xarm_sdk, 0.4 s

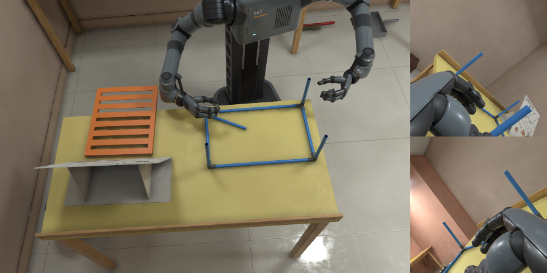R 340 -321 884, 23 96 -16, 96 -19 21, 29, tips 17 24 124, 26 70 124, 6 69 124, -13 40 67. L 421 116 903, -24 -97 1, -97 24 -1, 39, tips 17 -19 123, 26 -75 125, 6 -75 125, -13 -40 66. Base. Camera 1136 -540 2051, -50 10 -86, 30 95 -6
right.set_servo_cartesian([339.5, -320.9, 884.3, 126.4, -74.6, 131.0])
right.set_gripper_position(261)
right.move_thumb(16.8, 23.7, 123.6)
right.move_index(25.6, 69.9, 124.3)
right.move_middle(5.6, 69.3, 124.2)
right.move_ring(-13.1, 40.2, 66.8)
left.set_servo_cartesian([421.1, 115.8, 902.8, -58.3, -89.2, 134.5])
left.set_gripper_position(349)
left.move_thumb(16.8, -18.8, 123.5)
left.move_index(26.0, -74.5, 125.1)
left.move_middle(5.6, -75.0, 124.7)
left.move_ring(-13.1, -40.2, 66.3)
base.move(0.0, 0.0, 0.0)

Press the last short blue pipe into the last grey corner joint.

right.set_servo_cartesian([344.3, -316.3, 880.0, 122.5, -63.4, 147.5])
right.set_gripper_position(257)
right.move_thumb(16.9, 23.5, 123.6)
right.move_index(25.2, 70.0, 124.3)
right.move_ring(-13.6, 39.9, 67.2)
left.set_servo_cartesian([421.2, 115.7, 902.7, -56.4, -89.2, 132.5])
left.set_gripper_position(352)
left.move_thumb(16.9, -19.2, 123.5)
left.move_index(25.8, -74.6, 125.1)
left.move_middle(5.6, -75.1, 124.6)
left.move_ring(-13.3, -39.9, 66.0)
